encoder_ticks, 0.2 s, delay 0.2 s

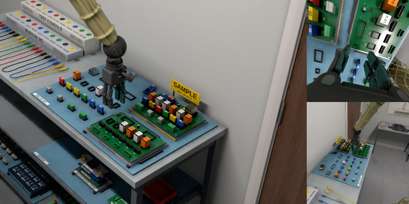R joints 134 6 -19 104 17 -32 62, 710 -433 97, -1 -1 -100, -100 6 1, 48. Torso joints 701. Base. Camera -364 -1565 1147, 63 54 -56, 68 -73 6
3568,2117,1836,3226,2239,1686,2749,48,701,0,0,2048

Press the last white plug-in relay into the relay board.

3547,2031,1887,3194,2279,1661,2818,48,701,0,0,2048
